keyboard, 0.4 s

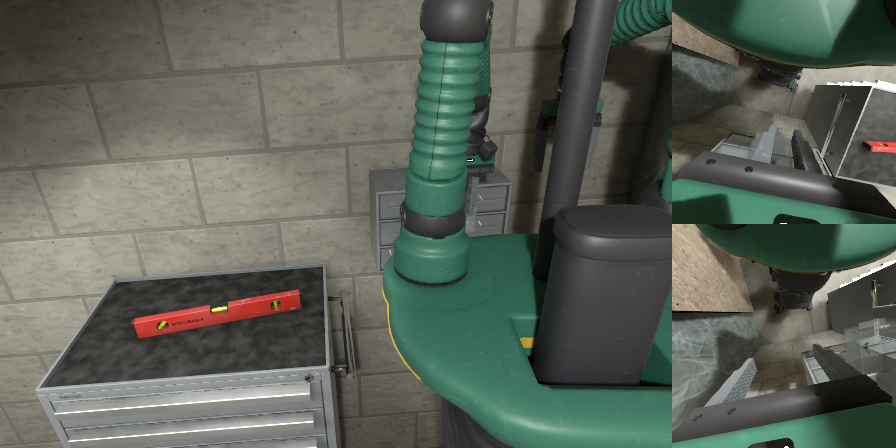R 491 369 966, 0 100 0, -100 0 -4, 96. L 261 453 931, -1 100 4, -100 -1 -4, 28. Camera 769, -3 45 89, 100 6 0

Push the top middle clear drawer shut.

L> a2 f15 w39 i3
